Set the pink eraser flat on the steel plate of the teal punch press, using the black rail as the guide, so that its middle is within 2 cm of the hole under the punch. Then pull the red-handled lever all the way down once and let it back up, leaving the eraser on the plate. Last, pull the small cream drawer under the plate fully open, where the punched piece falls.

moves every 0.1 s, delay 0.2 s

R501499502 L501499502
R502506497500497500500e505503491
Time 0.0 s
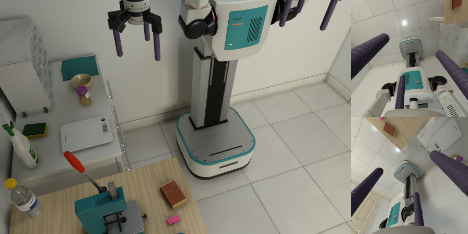C547 R474618426500600500406500467116e524559512 L594603442500600500406500467116e639570525

R505516490500492500500e514506480
R507526482500487500500e521510470
R509533477500484500500e521514466
R509537475500482500500e512513470
R509537476499482500500e501510476
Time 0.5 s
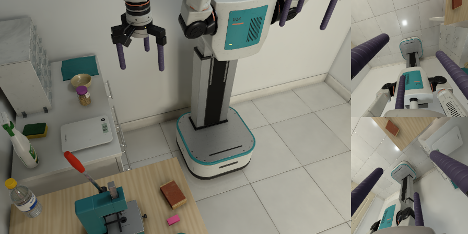C547 R477630418500600501413501450116e531563500 L594603442500600500406500467116e639570525

R509536477499483500500e497509478
R509536477499482500500e495511477
R509536475499482501500
R510537474499482501500
R510537475499482500500
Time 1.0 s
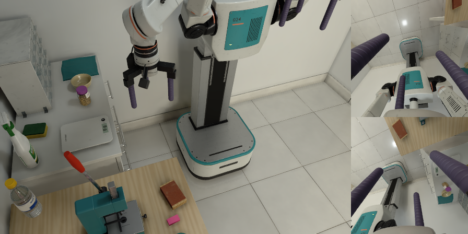C547 R481651404500600501436501424116e530569488 L594603443500600500406500467116e639570525

R509537475499483500500
R509536476499483500500e495518473
R510536476499482500500e491518474
R509536475499482500500
R509536475499482500500
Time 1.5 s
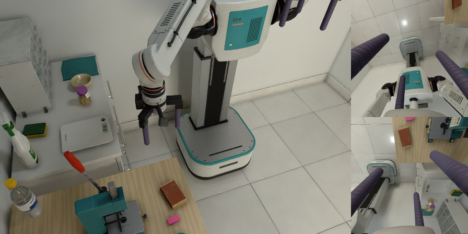C547 R485671391500600501462501407116e526576477 L594603442500600500406500467116e639570525

R509537475499482500500
R509537475499483500500
R510538475499483500500
R509540476499482500500e496534473
R509542477498483500500e497536474
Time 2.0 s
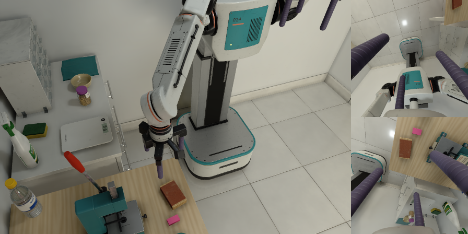C547 R490692376500600501496501400116e520588463 L594603442500600500406500467116e639570525

R509543478498484500500e495538475
R507544480499485500500e495541477
R506546483499486500500e495543478
R506547485499487500500e495544481
R505546487499488500500e498544485
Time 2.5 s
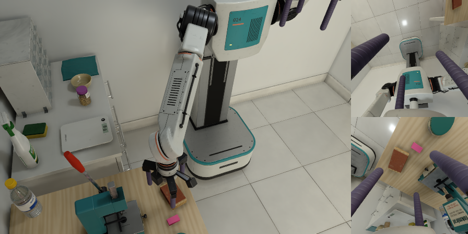C547 R494720362500600501530501405116e516612447 L594603442500600500406500467116e639570525

R504539491498491500500
R504528494498494500500
R502514497499496500500
R501504500
R501499501
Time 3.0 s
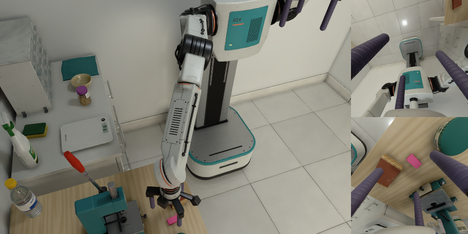C547 R495740357500600501545501411116e515628442 L594603442500600500406500467116e639570525

hold
hold
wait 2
R501497502
R501496503
hold
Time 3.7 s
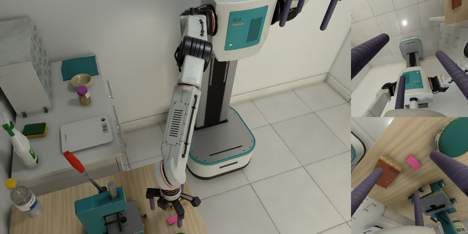C547 R496740357500600500545500411116e515628442 L594603442500600500406500467116e639570525

hold
hold
R500510501500500500460
R499521502
R499525502
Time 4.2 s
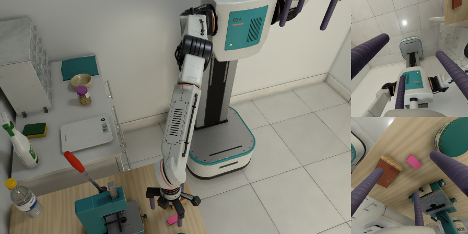C547 R496740357500600500545500411116e515628442 L594603442500600500406500467116e639570525

R500522501499500500500
R501518502
R501511502
R501504502
hold
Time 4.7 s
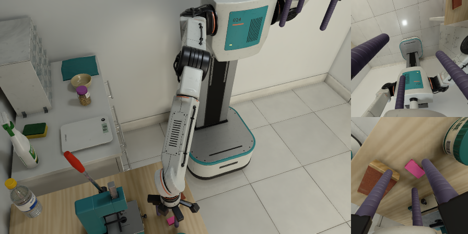C547 R495752357500600500545500411076e514637440 L594603442500600500406500467116e639570525

hold
R500499502500500500473
hold
hold
hold
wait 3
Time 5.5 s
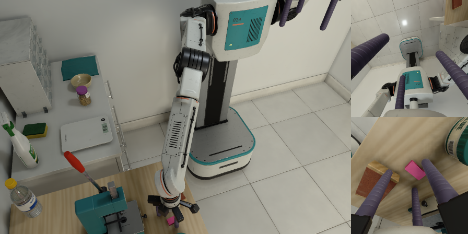C547 R495753357500600500545500411076e514638440 L594603442500600500406500467116e639570525

hold
hold
hold
R501489501500502500500
R500474501499505500500
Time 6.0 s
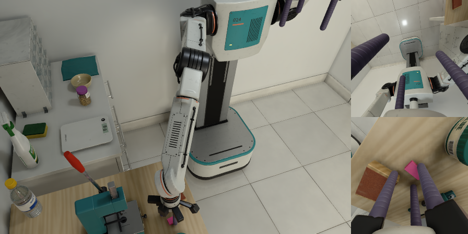C547 R495753357500600500545500411051e514638440 L594603442500600500406500467116e639570525

R500461502499509500500
R501454502499515500500e507474505
R499457502499518501500
R496468501500518501500
R493481500500518500500
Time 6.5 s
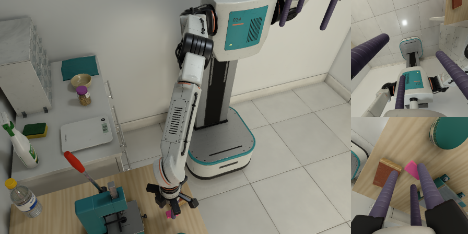C547 R495736357500600498528498404051e516626442 L594603443500600500406500467116e639570525

R491491500499518500500
R490497501499519500500
R491498501499519501500
R491498501499518501500
R491498500499518500500
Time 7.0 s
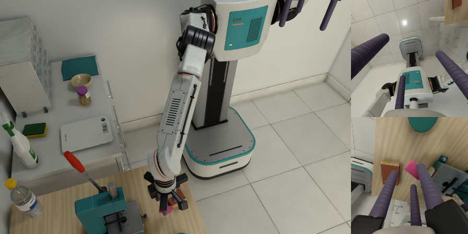C547 R490729357498600497488497401051e517621444 L594603442500600500406500467116e639570525

R490498500499518500500
R490499501499518501500
R490498501499518501500
R491498500499518500500e500510498
R491498500499518500500e501511498
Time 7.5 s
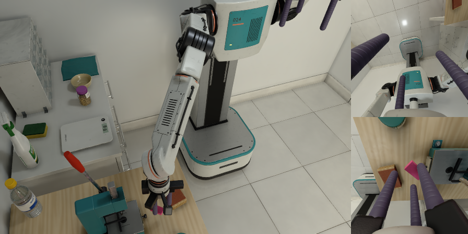C547 R484729356496600497455495411051e516623443 L594603442500600500406500467116e639570525

R490499501499519501500
R490499501499519501500
R490498501499518500500
R490499500498518500500
R489501500499518501500
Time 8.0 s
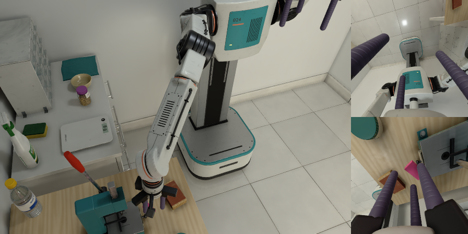C547 R479729356494600497428494431051e516625443 L594603442500600500406500467116e639570525

R487506499499518501500
R485513497499518500500
R485516496499515500500
R487514497499511500500
R493507499499507501500
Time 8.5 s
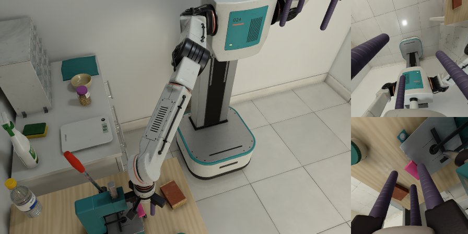C547 R471735354493600498408492462051e511635441 L594603442500600500406500467116e639570525

R498501501499503501500
hold
hold
hold
hold
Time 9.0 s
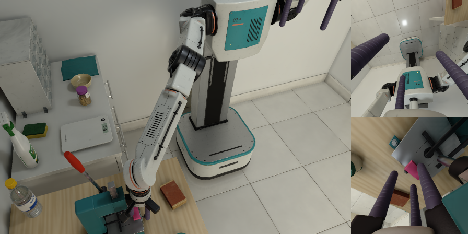C547 R468737353492600497406491468051e509638441 L594603443500600500406500467116e639570525

R500503502
R501506503
R501506503
R500505502499500500520
hold
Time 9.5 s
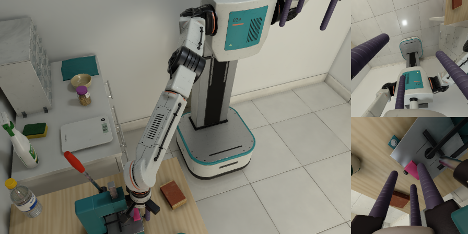C547 R468740353492600497406491468051e509640440 L594603442500600500406500467116e639570525

R500500503
hold
R501498502
hold
hold
R498496501499500504500
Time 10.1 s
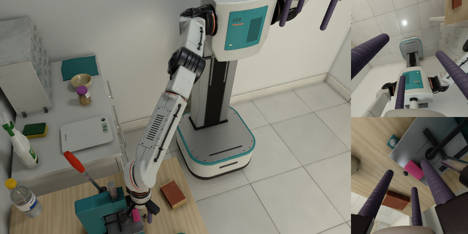C547 R468741354492600497406491468071e509640440 L594603442500600500406500467116e639570525

R496493500497500510500
R495491499495500514500
R492489499494500516500e535498501
R491489499494500517500
R491489498494500517500
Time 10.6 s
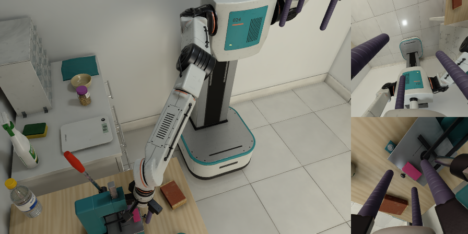C547 R466739353476597492408475469071e517637440 L594603442500600500406500467116e639570525

R492490498493500518500
R492491499493500518500
R493492499494500517500
R494492499494500517500
R493493499494500517500
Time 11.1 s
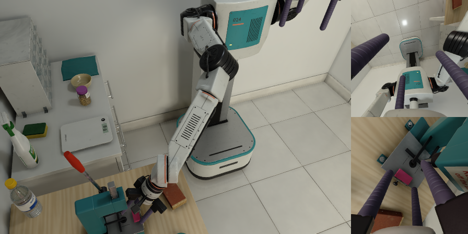C547 R460734351444581480424441474071e540641442 L594603442500600500406500467116e639570525

R491494498494500515500
R488496497495500512500
R484497496497500509500
R483497495498500508500
R485497496497500506500
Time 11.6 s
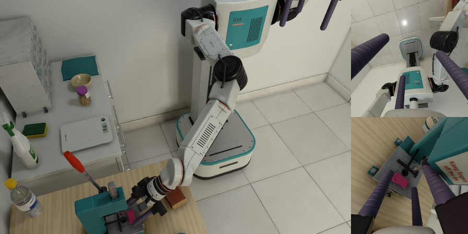C547 R455731349427564474440423480071e549652445 L594603442500600500406500467116e639570525

R491499498498500504500
hold
hold
R500497502
R502497503
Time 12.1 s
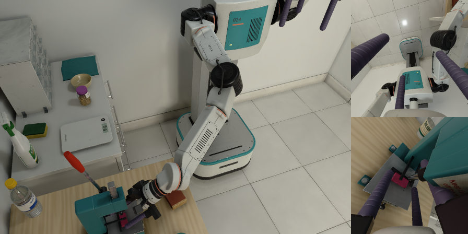C547 R450731347423558473446418481071e546659444 L594603442500600500406500467116e639570525

R514493507498499497500e514492505
R527487512495498494500e528479510
R533480517493496493500e533468513 Le500501496
R533477519492495492500
R524476517492495492500
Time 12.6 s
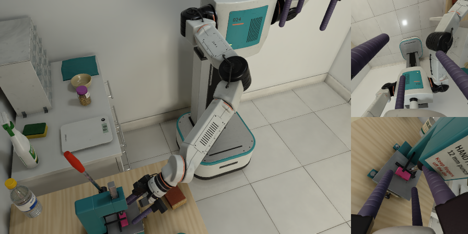C547 R458728350427560468441421484071e554654447 L594603442500600500406500467116e639569525

R510476513493495494500
R501477511493495495500
R499477511492494495513
R496475511492494495500
R494475510493494495500
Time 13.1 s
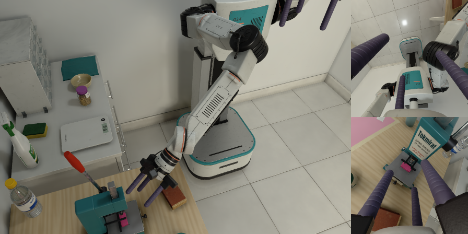C547 R466714358440561449433426490071e560621454 L594603442500600500406500467116e639569525

R492475510493494495500
R491473510491494495500e455455512
R491470511490493495500e453458516
R491469512490492495500e447459519
R490467513489492494500e440462524
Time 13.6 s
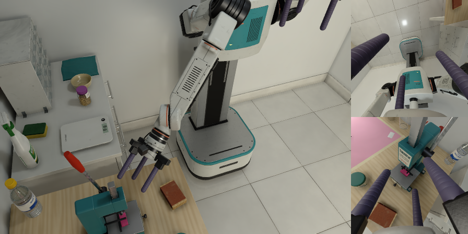C547 R462700364452556433428431493084e536593461 L594603442500600500406500467116e639570525

R490466513489491494500
R489465513489491494500
R489465514489491494500e448479531
R489465513489491493500e459485529
R488465511488491492500e458490529
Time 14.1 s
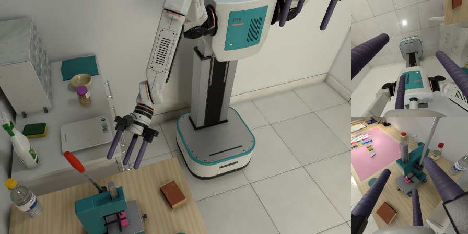C547 R457683370468546417422437495084e510577475 L594603442500600500406500467116e639570525

R486467509488491490500e455496529
R483472506490491488500e454501526
R482476502491491487500e458507519
R482482497492492485500e464511509
R482488493494493484500e472515499
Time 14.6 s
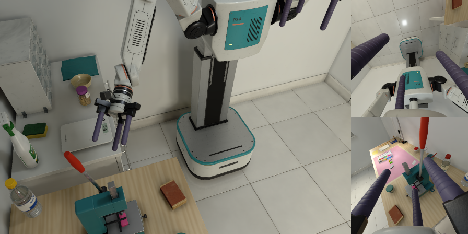C547 R448665374492530405412454493084e483573495 L594603443500600500406500467116e639570525

R482490490495493484500e480516490
R482491490496493484500e486518483
R482491490496493483500e491519478
R482492491496493483500e493522475
R482492490496494483500e493524473
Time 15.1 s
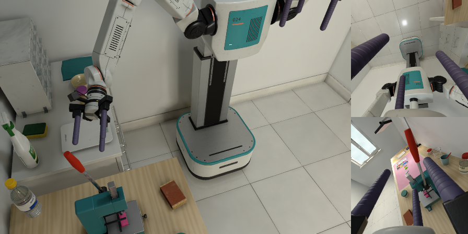C547 R438660369511521403403479484084e473579492 L594603442500600500406500467116e640570525

R481491490495494483500e493527472
R482490490495494484500e488529477
R485492488496494484500e481531485
R493492480496495487500
R502493472497497491500
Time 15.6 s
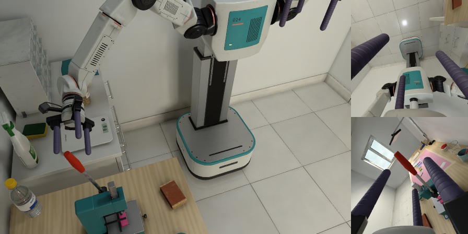C547 R428656363528507404404510473084e469592479 L594603442500600500406500467116e640570525

R511494470498499495500
R516495473
R516496477
R512497482
R506498492
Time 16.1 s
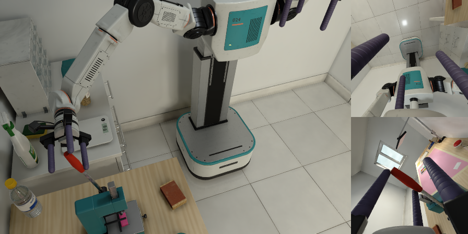C547 R431654346533500406408520468084e467604470 L594603442500600500406500467116e640570525

R502498499
hold
R501498502500500500460
R501498502500500500460
R501498502500500500460
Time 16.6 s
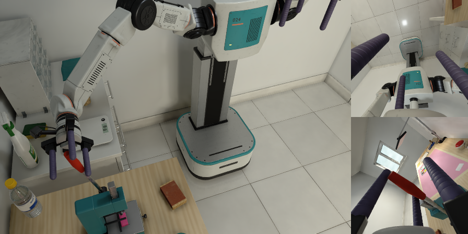C547 R433654343533500405407520468084e468605469 L594603442500600500406500467116e640570525

R501498502500500500460
R501498501500500500460
R501498501500500500469
R500499501
R500499501500500500500
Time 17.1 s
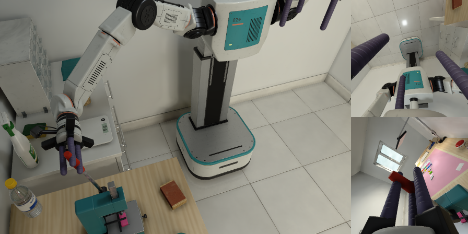C547 R433654343533500406407520468029e468604469 L594603442500600500406500467116e639570525

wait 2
R508497504498500505500
R516495507496500510500
R525495510495500514500e506484507
R530496512494500517500
R532499513494500518500
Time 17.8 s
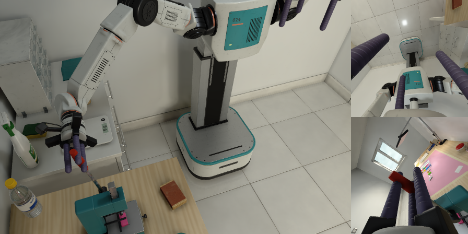C547 R439653346533499405406507467028e470599471 L594603442500600500406500467116e640570525

R532501513494500518500
R531504512494499518500
R531506512494499517500
R531509512494499518500
R530511511495499518500
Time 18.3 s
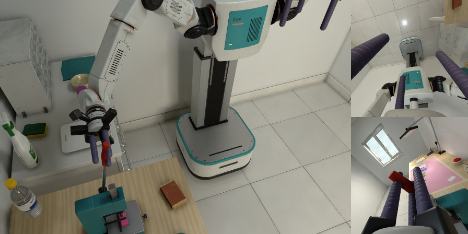C547 R456654352532499405410470470028e476590475 L594603443500600500406500467116e639570525

R528513511495499517500
R528515511495499517500
R527518510495499518500e505502495
R525520510495499518500
R523522509495499518500
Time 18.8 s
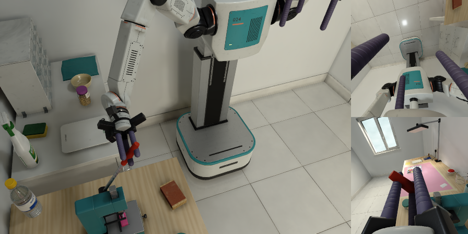C547 R470661357532498405423441475028e480588475 L594603442500600500406500467116e639570525

R522523508495499518500
R520525507495500518500
R519526507495500518500
R517528506495500518500
R514529505495500518500
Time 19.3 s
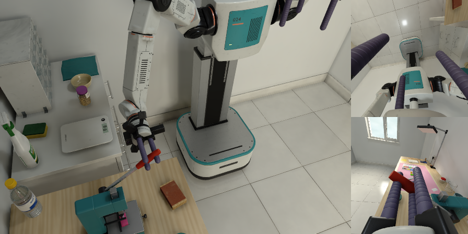C547 R484676361532498405452414485028e482592469 L594603442500600500406500467116e639570525

R512529504495500517500
R510529503496500517500
R508530502496500517500
R507533502495500518500e502524484
R505535501495500519500e501525485
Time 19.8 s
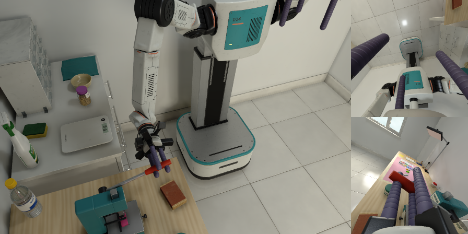C547 R489689363533498405477403494028e483600462 L594603443500600500406500467116e639570525

R503534501496500519500 L500501498
R501529500496501516500
R500523499497501513500
R499516499497500509500 L501498503
R499511499498500507500
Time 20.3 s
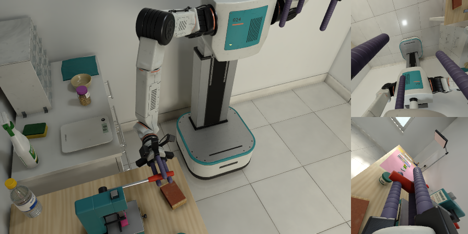C547 R491706364533499406509400504029e484613454 L594603442500600500406500467116e639570525

R500506499499500504500
hold
L501500501
hold
R500499499500500500500
R501491499502500496500
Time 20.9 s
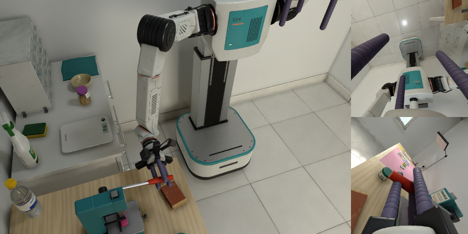C547 R491709364533499406514401506029e484616453 L594603443500600500406500467116e639570525

R501480500504500490500
R501471500506500485500
R499467499506500483500
R497466498506500483500e496477515
R495466498506500483500
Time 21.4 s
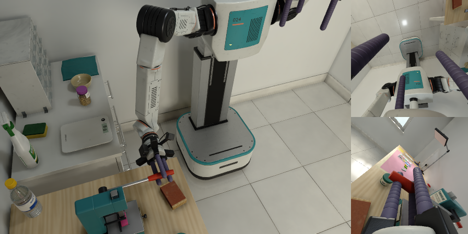C547 R491698364533500406493400498028e484606458 L594603443500600500406500467116e639570525

R492467497505500483500
R490468496505500483500
R488468495505500483500
R486469495505500483500
R484471494505501483500
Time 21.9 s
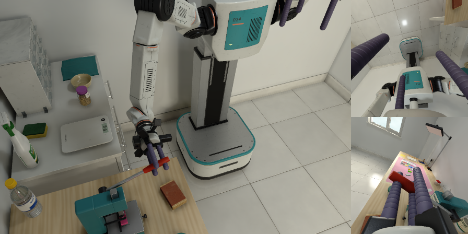C547 R487682362533501406463408487028e483596465 L594603443500600500406500467116e639570525

R482472494505501483500
R480474493505501483500
R478475493505501483500
R477477492505501483500
R476479492505501483500
